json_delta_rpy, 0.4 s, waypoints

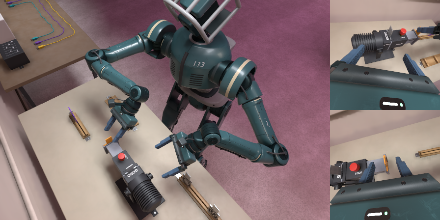R 518 -72 198, 72 -15 -68, -21 -98 0, 59. L 479 171 221, 66 -48 -58, -59 -81 0, 109. Base. Camera 751 418 1008, -46 -39 -79, -65 76 0

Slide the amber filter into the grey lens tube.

{"right": {"position": {"x": -53.3, "y": -6.3, "z": 38.4}, "rotation": {"roll": -1.0, "pitch": -3.5, "yaw": 1.6}, "grip": 1.00}, "left": {"position": {"x": -0.9, "y": 0.0, "z": -0.2}}, "base": {"forward": -0.1, "left": 0.1, "turn_left": 0.0}}
